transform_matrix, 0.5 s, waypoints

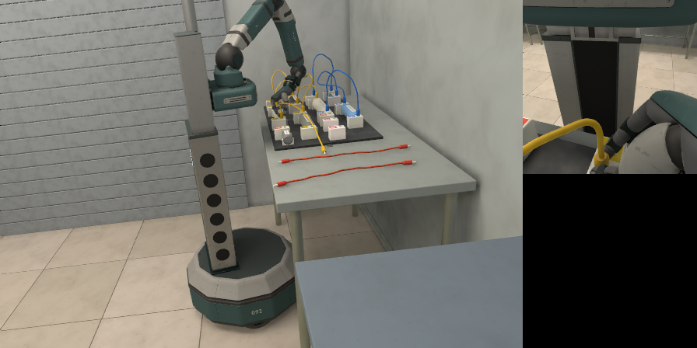R 280 85 885, -8 -63 -77, -97 22 -8, 1, tips 15 36 123, 16 59 125, 6 45 63. Base. Camera -179 -1699 1371, 17 91 -39, 97 -22 -10
matrix: -0.220 -0.972 -0.075 0.280 -0.746 0.218 -0.630 0.085 0.629 -0.083 -0.773 0.885; gripper: 0.001; thumb: 0.015 0.036 0.123; index: 0.016 0.059 0.125; middle: 0.006 0.045 0.063
base: 0.000 0.000 0.000

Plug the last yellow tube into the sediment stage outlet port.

matrix: -0.221 -0.972 -0.075 0.280 -0.746 0.218 -0.630 0.085 0.629 -0.083 -0.773 0.885; gripper: 0.013; thumb: 0.015 0.026 0.124; index: 0.015 0.068 0.125; middle: 0.006 0.043 0.066
